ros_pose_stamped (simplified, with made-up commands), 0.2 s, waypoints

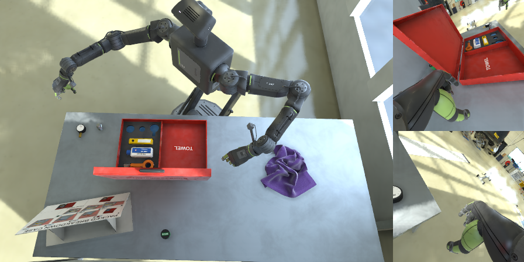R 625 -459 905, -4 2 -100, 95 -30 -4, 48, tips 15 4 124, 15 89 125, 7 44 74, -10 40 66, -22 39 60. L 243 452 983, -3 -21 -98, -94 35 -5, 44, tips 15 -6 124, 15 -87 125, 6 -44 74, -10 -40 66, -21 -40 59. Base. Camera 677 620 2278, -29 -27 -92, -72 70 2
right_pose: {position: {x: 0.6250, y: -0.4595, z: 0.9050}, orientation: {x: -0.807, y: -0.590, z: 0.011, w: 0.020}}
right_gripper: {position: 0.0476}
right_thumb: {thumb_x: 0.0147, thumb_y: 0.0041, thumb_z: 0.1242}
right_index: {index_x: 0.0149, index_y: 0.0893, index_z: 0.1254}
right_middle: {middle_x: 0.0066, middle_y: 0.0439, middle_z: 0.0743}
right_ring: {ring_x: -0.0097, ring_y: 0.0401, ring_z: 0.0659}
right_little: {little_x: -0.0216, little_y: 0.0391, little_z: 0.0597}
left_pose: {position: {x: 0.2435, y: 0.4522, z: 0.9831}, orientation: {x: 0.565, y: -0.818, z: 0.081, w: 0.072}}
left_gripper: {position: 0.0445}
left_thumb: {thumb_x: 0.0151, thumb_y: -0.0060, thumb_z: 0.1244}
left_index: {index_x: 0.0148, index_y: -0.0871, index_z: 0.1250}
left_middle: {middle_x: 0.0065, middle_y: -0.0439, middle_z: 0.0741}
left_ring: {ring_x: -0.0097, ring_y: -0.0402, ring_z: 0.0656}
left_little: {little_x: -0.0211, little_y: -0.0396, little_z: 0.0592}
base: {forward: 0.0000, left: 0.0000, turn_left: 0.000}

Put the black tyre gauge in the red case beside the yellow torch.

right_pose: {position: {x: 0.6263, y: -0.4589, z: 0.9043}, orientation: {x: -0.807, y: -0.590, z: 0.010, w: 0.020}}
right_gripper: {position: 0.0472}
right_thumb: {thumb_x: 0.0147, thumb_y: 0.0042, thumb_z: 0.1242}
right_index: {index_x: 0.0150, index_y: 0.0896, index_z: 0.1252}
right_middle: {middle_x: 0.0058, middle_y: 0.0439, middle_z: 0.0736}
right_little: {little_x: -0.0213, little_y: 0.0391, little_z: 0.0591}
left_pose: {position: {x: 0.2445, y: 0.4525, z: 0.9827}, orientation: {x: 0.565, y: -0.818, z: 0.081, w: 0.072}}
left_gripper: {position: 0.0446}
left_thumb: {thumb_x: 0.0149, thumb_y: -0.0059, thumb_z: 0.1243}
left_index: {index_x: 0.0148, index_y: -0.0873, index_z: 0.1250}
left_middle: {middle_x: 0.0064, middle_y: -0.0435, middle_z: 0.0738}
left_ring: {ring_x: -0.0098, ring_y: -0.0410, ring_z: 0.0651}
left_little: {little_x: -0.0208, little_y: -0.0396, little_z: 0.0593}
base: {forward: -0.0084, left: -0.0023, turn_left: 0.048}
